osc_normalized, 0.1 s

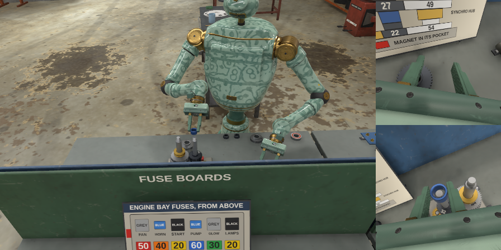R 528 -69 261, 80 18 -58, 20 -98 -3, 31. L 446 268 69, 81 -13 -57, -14 -99 2, 52. Base. Camera 1419 330 1018, -72 -35 -60, -40 92 -5

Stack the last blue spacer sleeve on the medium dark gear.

[0.000, 0.000, 0.000, 0.000, 0.000, 0.000, 1.00, -0.016, 0.070, -0.021, -0.003, 0.000, 0.041, 0.06, 0.000, 0.000, 0.000]
